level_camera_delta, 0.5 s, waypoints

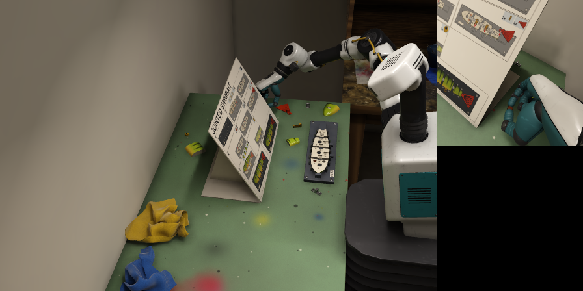R 109 1189 1679, -4 93 -36, -100 -6 -5, 0, tips 18 34 106, 19 55 108, 6 43 69, -10 41 61, -21 40 56. Base. Camera 1226, -3 63 78, 100 5 0

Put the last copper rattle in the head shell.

R505478506502499499499t500501499i500497499m500500500r500500500l500500500 B500500500
